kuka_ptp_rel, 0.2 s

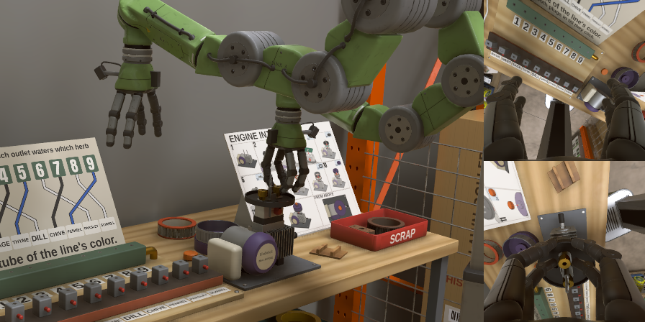R joints 12 -27 64 73 124 143 -41, 426 -270 191, 0 0 -100, -89 45 0, 22, tips 18 -19 146, 18 19 147, -18 20 146, -18 -20 147. L joints -15 34 51 24 125 141 -121, 628 51 329, 0 0 -100, 14 -99 0, 126, tips 18 74 147, 18 -74 147, -18 -74 147, -18 74 147. Torso joints 848. Base. Camera -259 1416 635, 42 -88 -21, -90 -44 5

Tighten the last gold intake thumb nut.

R: PTP_REL {A1 -0.12, A2 -0.30, A3 3.47, A4 -4.76, A5 2.48, A6 -3.52, A7 -22.78}
R: GRIP(18.8)
R: SET_thumb({thumb_x 0.0, thumb_y 2.1, thumb_z 0.0})
R: SET_index({index_x 0.0, index_y -3.3, index_z -0.1})
R: SET_middle({middle_x 0.0, middle_y -2.4, middle_z -0.1})
R: SET_ring({ring_x 0.0, ring_y 3.5, ring_z 0.0})
